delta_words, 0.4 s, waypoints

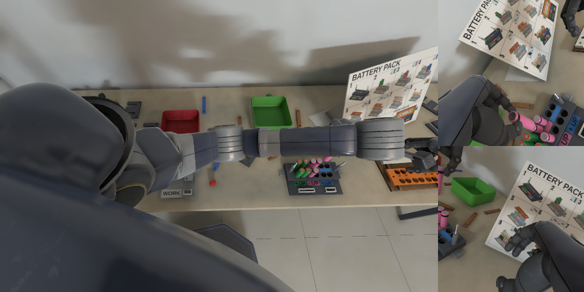R 572 534 250, -32 94 11, -36 -23 90, 40, tips 15 19 125, 24 74 126, 6 74 125, -10 40 66, -21 39 60. L 338 488 265, 0 100 0, -46 0 -89, 5, tips 17 -34 124, 15 -61 126, 6 -45 62, -10 -43 56, -22 -42 51. Base. Head 34 60. Camera 1526, 0 87 49, 100 0 0

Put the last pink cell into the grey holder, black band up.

R right 0 close 1t500500500i500499500m500500500r500500500l501500500 L right 15 down 78 near 16 cw 1 close 5t500487496i502514495m500500500r500501500l500500500 B500500500 E500500
